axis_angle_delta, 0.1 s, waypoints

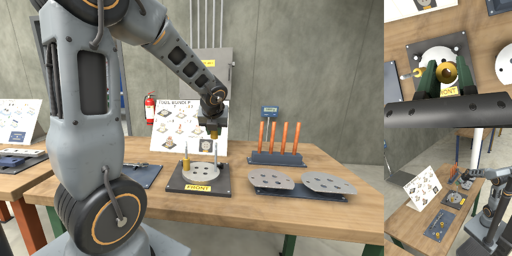R 490 -22 207, 58 18 -79, 30 -95 0, 27. Base. Camera -77 -261 392, 83 49 -28, 50 -86 -1

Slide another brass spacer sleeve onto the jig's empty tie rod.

position: 0.4 -0.6 -0.2; rotation: -0.37 -0.73 -0.57 0.3; gripper: 0.0
base: 0.0 0.0 0.0
